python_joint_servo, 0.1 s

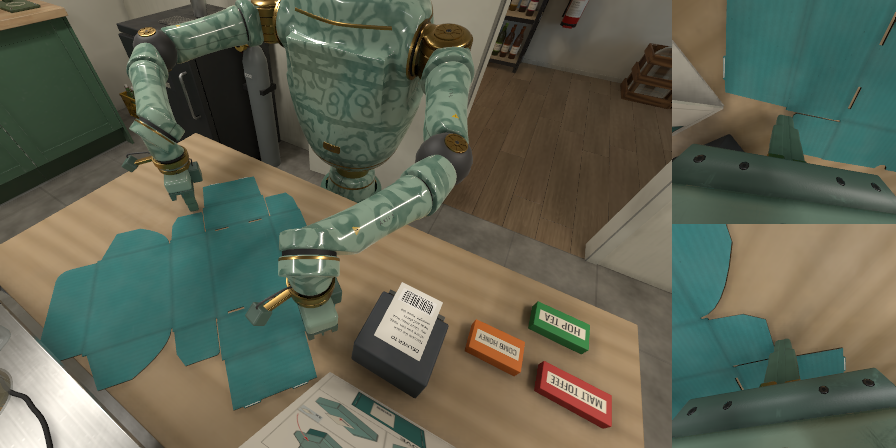R joints 94 30 -96 85 116 -99 124, 548 -157 18, -1 -2 -100, -62 -78 2, 0. L joints 86 25 -74 50 109 -109 19, 645 263 24, 0 -1 -100, -62 -78 1, 0. Torso joints 284. Base. Camera 829 408 550, -58 -33 -74, -52 86 2
right.servo_j([1.648, 0.517, -1.678, 1.475, 2.031, -1.723, 2.163])
right.gripper.move(0.000)
left.servo_j([1.501, 0.444, -1.284, 0.871, 1.911, -1.903, 0.338])
left.gripper.move(0.000)
torso.move(0.284)
base.move(0.000, 0.000, 0.000)

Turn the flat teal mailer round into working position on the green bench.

right.servo_j([1.630, 0.514, -1.678, 1.465, 2.008, -1.706, 2.152])
left.servo_j([1.486, 0.436, -1.282, 0.855, 1.890, -1.879, 0.319])
